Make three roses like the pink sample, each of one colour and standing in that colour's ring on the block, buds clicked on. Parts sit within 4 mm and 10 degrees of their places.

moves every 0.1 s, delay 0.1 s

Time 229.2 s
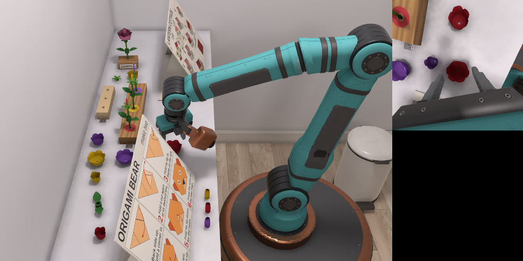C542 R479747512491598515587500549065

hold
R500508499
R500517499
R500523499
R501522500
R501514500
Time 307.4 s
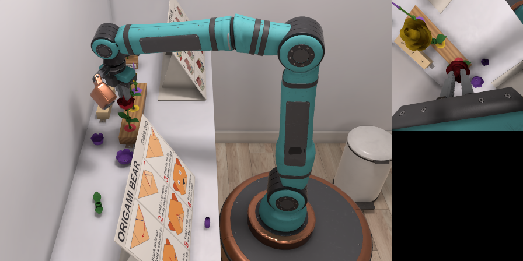C542 R439715533508599514586500449015

R502500501499500501500
hold
R502500501500500501509
R502500500500500500509
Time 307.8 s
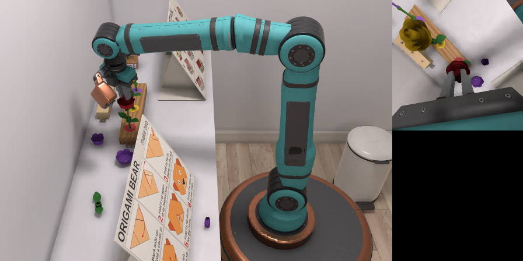C542 R439715533508599513586500448016

hold
R501500500
R501500500500500500509
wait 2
R501500501500500500513
hold
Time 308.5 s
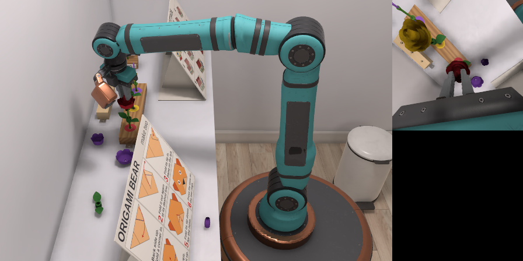C542 R439716533508599513586500448016

hold
hold
R501494499
R501485499
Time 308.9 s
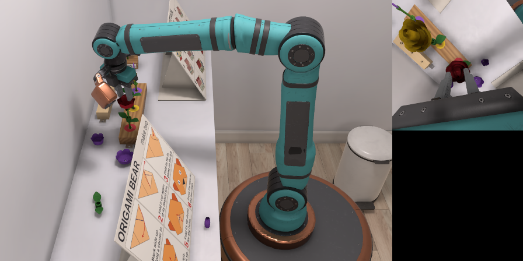C542 R439716533508599513586500448029

R500474496499501501500
R498463491498504502500
R495456484496508503500
R493451478495511503500
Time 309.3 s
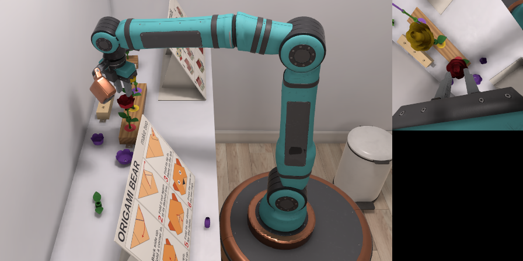C542 R439709532507599512585500447029

R492452476495512503500
R492456477495511503500
R493464482496509503500
R495472486497507502500
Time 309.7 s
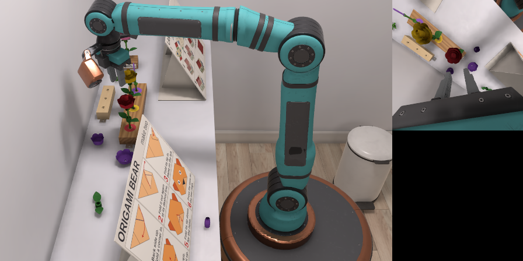C542 R436694525505600506578500437029

R497482491498504502500
R499490495499502501500
hold
hold
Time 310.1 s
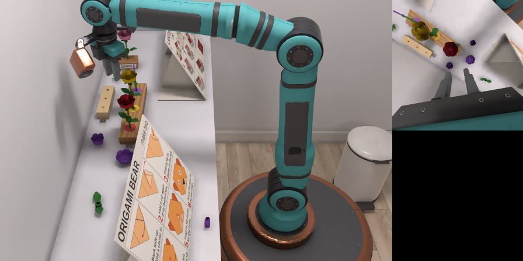C542 R435686521503600503574500432029

hold
hold
B499498502
B498492507
B496483515
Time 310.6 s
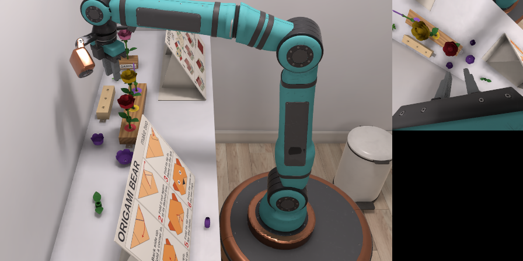C542 R435686521503600503574499432029

B495473523
B493464530
B491456537
B489449544
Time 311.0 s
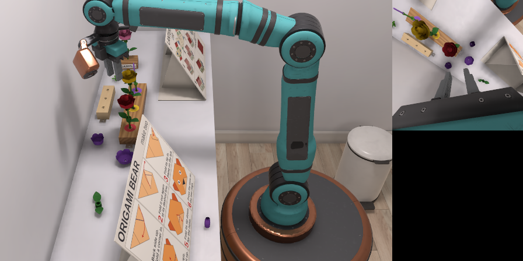C542 R437686521503600503577500437029

B489442550
B488436555
B488432558
B487429561
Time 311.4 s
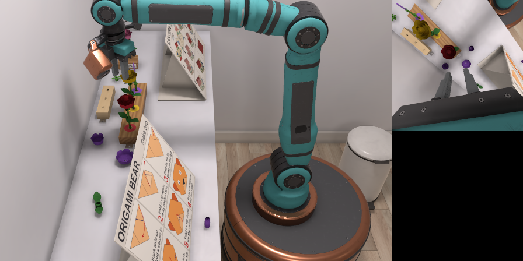C542 R441686521502600503585500448029

B487427562
B487427563
B487428562
B487430561
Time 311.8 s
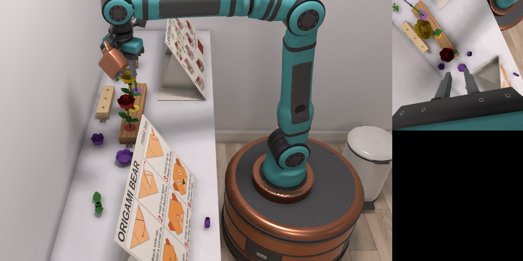C542 R447686523502600503593500464029

B487433558
B488437554
B489443549
B490449543
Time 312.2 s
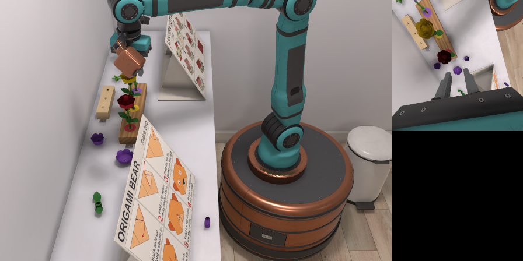C542 R451686525501600504598500480029

B492457537
B493466530
B495475522
B496484514
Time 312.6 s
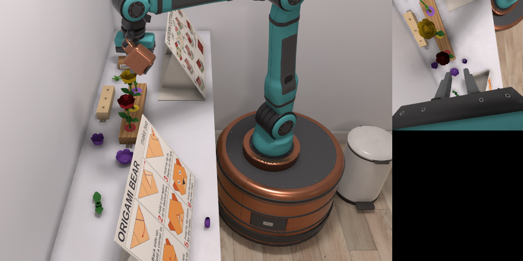C542 R454686527501600504600499491029

hold
hold
hold
hold
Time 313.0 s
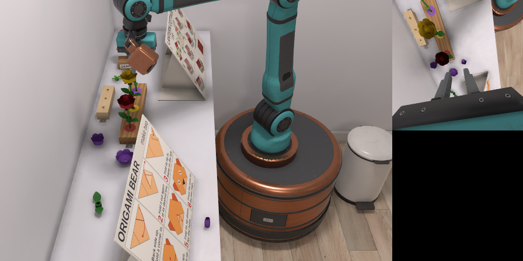C542 R455686528501600504600499493029

hold
R497501494499500500500
R493506485
R487518473497499500500
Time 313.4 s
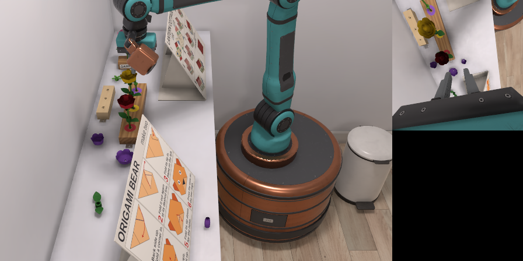C542 R455687527501600503600499493029

R481530463496498501500
R475540453495498501500
R470547444494497501500
R467549438492498501500
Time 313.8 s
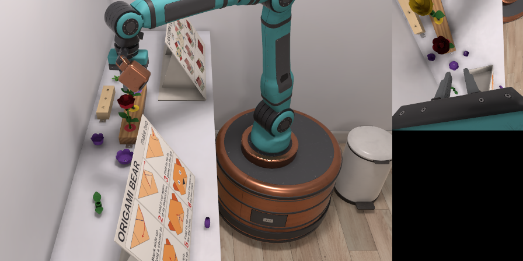C542 R448697514500600499600500495029

R466550436491497501500
R467550437491497501500
R468551436490495500500
R471553435489492500500
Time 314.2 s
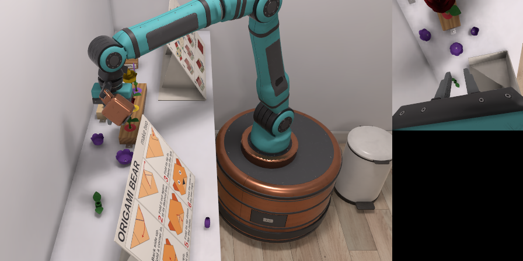C542 R436714493500600490600500498029

R474554435488489500500
R479554436487486500500
R483553438487484499500
R488548445488484499500
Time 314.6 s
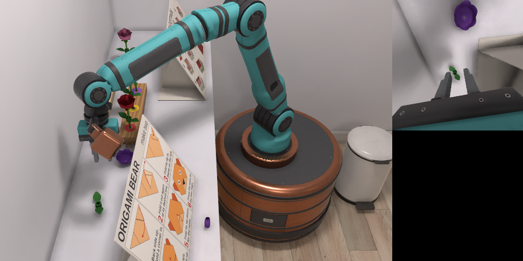C542 R428732471503597478599499511029

R491541453490485499500
R494531465493488499500
R496522475495490499500
R498512486
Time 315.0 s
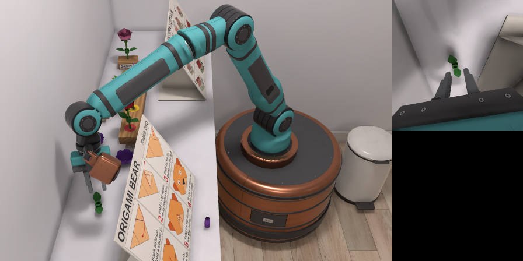C542 R425746455509595469596500527029

R499505494498497500500
hold
R501498500
hold
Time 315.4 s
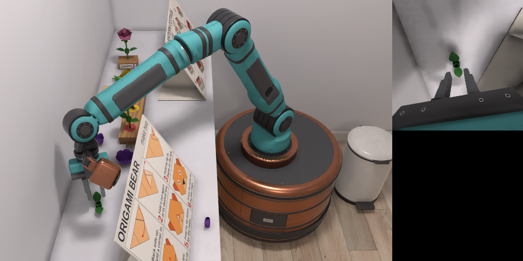C542 R424748453510594468595500531029

hold
hold
R500509500500501500500
R500518500
R500524500
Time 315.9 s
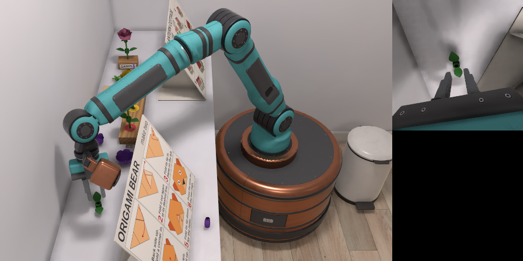C542 R424750453510594467595500530029

R500522500
R501514501
hold
R501501501
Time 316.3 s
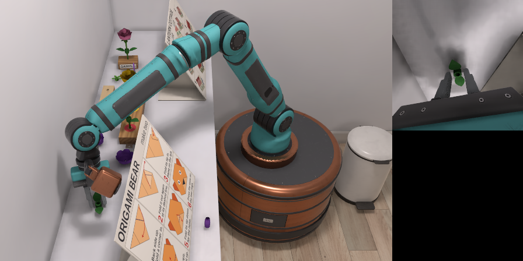C542 R424757452510594467595500530029

R501499501500500500497
hold
R500499501500500500497
hold
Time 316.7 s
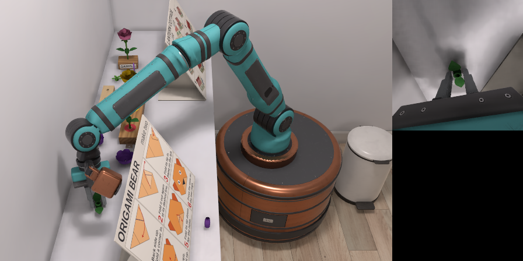C542 R424757452510594467595500530023

R500498501500500500497
hold
R501498500500500500497
hold
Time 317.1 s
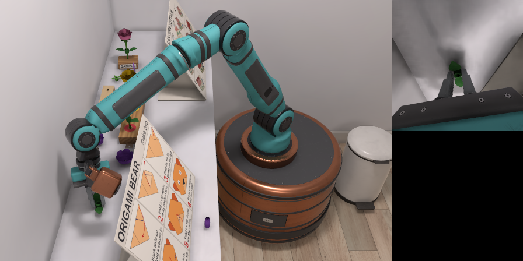C542 R424757452510594468595500530018

hold
hold
R500491502
R501483504
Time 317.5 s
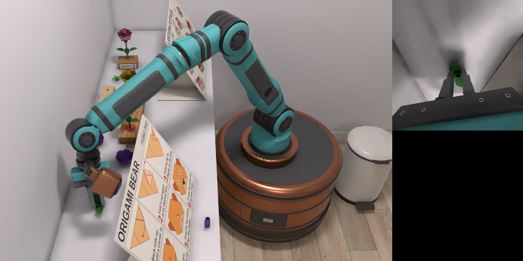C542 R424757452510594468595500530018

R501475514499500500500
R502471525
R503466542499499500500
R504461556499497499500
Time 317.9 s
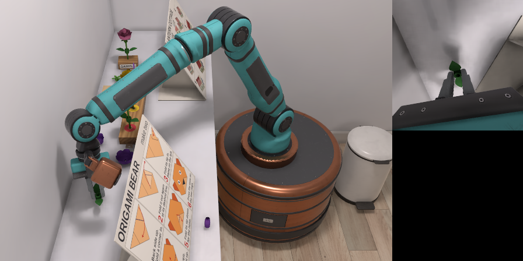C542 R425750457510594467595500530018

R505458567499496499500
R505456572499496499500
R505456574499495500500
R505455575500494500500
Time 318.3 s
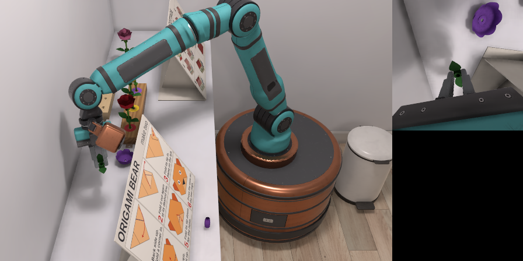C542 R426736478512593466594500534018

R505455575501492500500
R505454575501491500500
R505455575501490500500
R506455575501489500500
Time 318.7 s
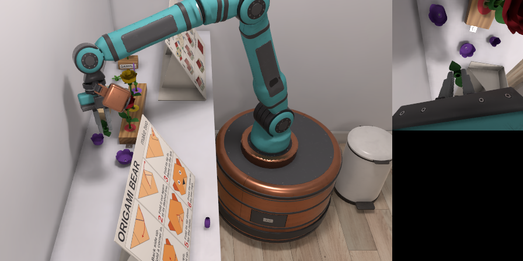C542 R427722503515593467591500542018

R507457576501487500500
R508459577500486499500
R510463579500484499500
R512467580499483499500
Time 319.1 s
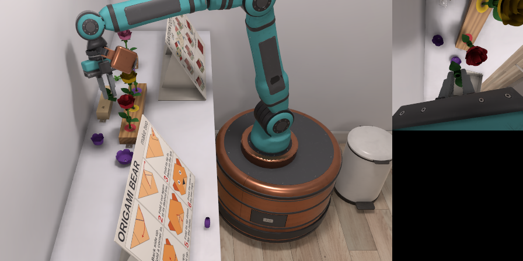C542 R429708528520593469584500555018

R514473582499481499500
R515478583499480498500
R515488582500480498500
R514498578501480499500
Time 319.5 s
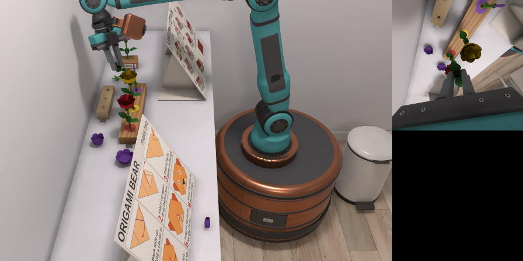C542 R433699555527592472570501571018

R512511568502482500500
R509521555502485501500
R504529537503489502500
R500531523503493503500
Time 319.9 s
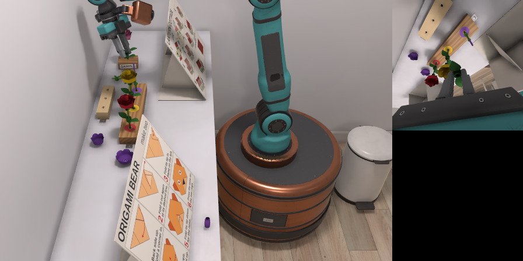C542 R436703577532592478555501584018

R498527511503496503500
R498520505
hold
R500504500
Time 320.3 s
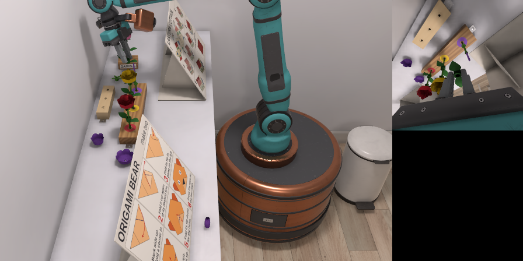C542 R436712582530594482551500586018

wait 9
R502499499
hold
hold
hold
hold
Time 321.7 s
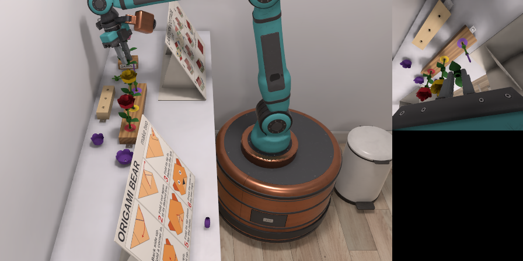C542 R435713581530594482551500586018

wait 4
R506499510
R511501519500500501500
R514506525
R513511522
R508518513501500501500
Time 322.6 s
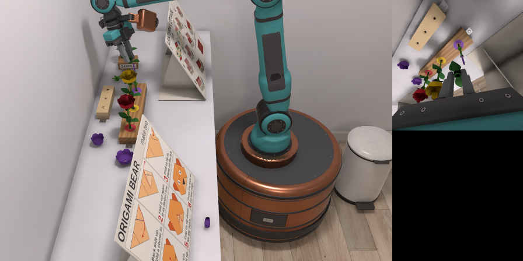C542 R438713586529594482551500586018

R504523506
R502525500
R501525499
R501522499
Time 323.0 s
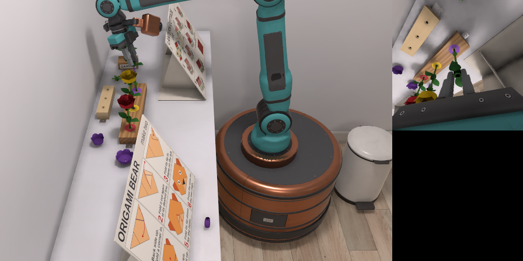C542 R439720590529594483551500586018

R501518499
R501516499
R502516499
R501519499500499500500
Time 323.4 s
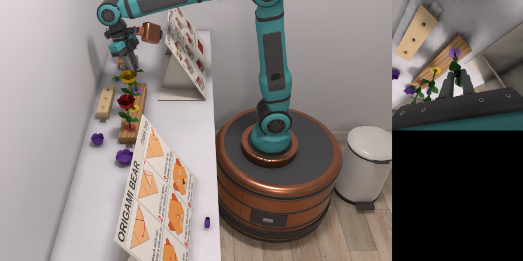C542 R439728589529594483551500586018

R501523498
R500525498
R501524498500499500500
R501515499
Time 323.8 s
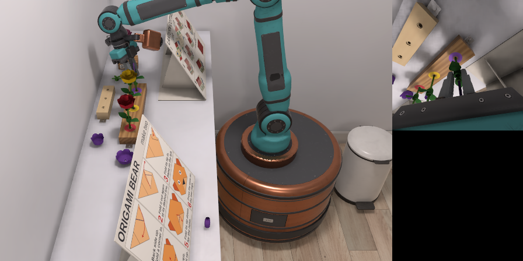C542 R439735589529594483550500587018

hold
R501501500
hold
hold
R501499500500500500496
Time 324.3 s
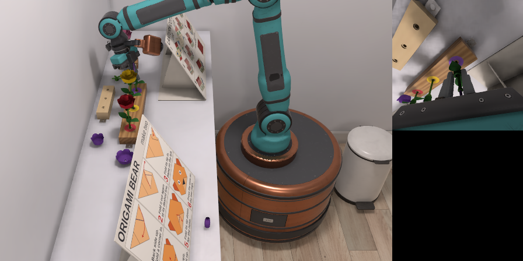C542 R439740589529594483549500587018

R501499500500500500510
hold
hold
hold
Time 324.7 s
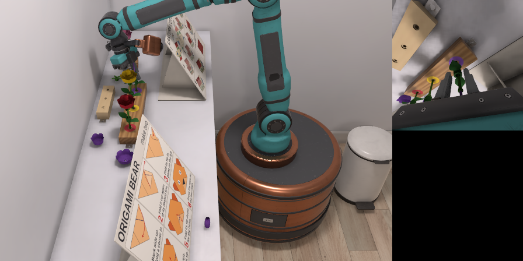C542 R439740589529594483549500587028

R501496500
R501487500
R501475500
R502464499
R502457499
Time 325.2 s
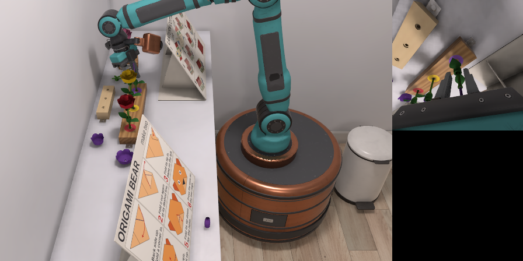C542 R439737589529594483549500587028

R502453499
R501454500500500500503
R498463502501501501500
R494475505502501503508
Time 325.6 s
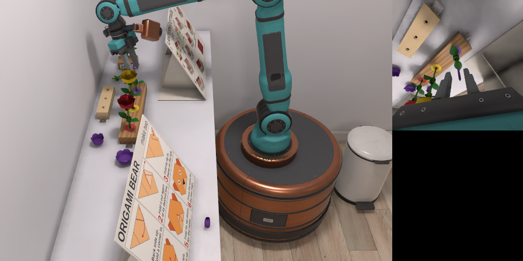C542 R439722589529594483549500587031

R485494513504503506500
R476512521506504510512
R470531533509505514500
R468545543511505518500
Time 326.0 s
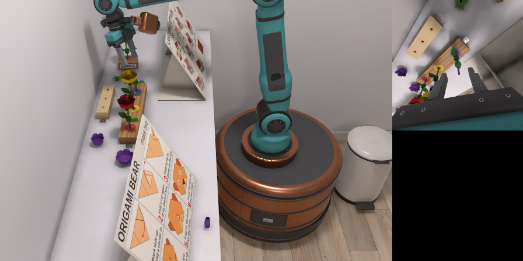C542 R435718592524596486552500586051

R469552550513505520500
R470554552513505520500
R472549546513505518500
R474542538511505516503
